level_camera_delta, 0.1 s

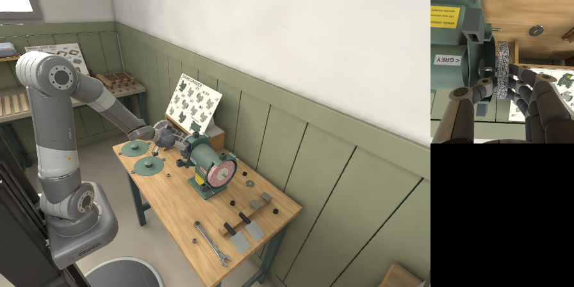R -128 671 923, 64 57 51, -62 0 78, 14, tips 0 -20 175, 30 17 178, 0 17 178, -30 17 178. Base. Camera 882, 3 58 81, 100 -5 0

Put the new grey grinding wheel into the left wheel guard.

R503498493501500499486t500528487i500485495m500484493r500484494 B500500500
